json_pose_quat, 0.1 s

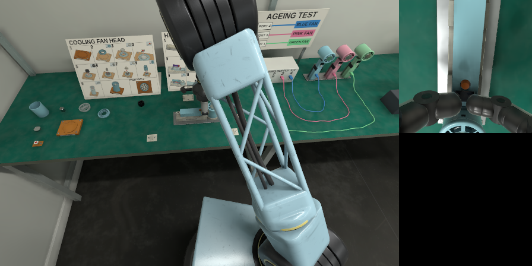R 631 312 66, 1 1 -100, 96 27 1, 4, tips 0 -17 158, 30 125 157, 0 11 160, -30 119 162. Camera 9 216 796, 54 10 -83, 18 -98 0
{"arm": {"position": [0.631, 0.312, 0.066], "rotation": [0.002, 0.603, 0.798, 0.007], "gripper": 0.004, "thumb": [0.000, -0.017, 0.158], "index": [0.030, 0.125, 0.157], "middle": [0.000, 0.011, 0.160], "ring": [-0.030, 0.119, 0.162]}}

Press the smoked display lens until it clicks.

{"arm": {"position": [0.631, 0.312, 0.063], "gripper": 0.000, "thumb": [0.000, -0.013, 0.158], "middle": [0.000, 0.007, 0.160], "ring": [-0.030, 0.124, 0.157]}}
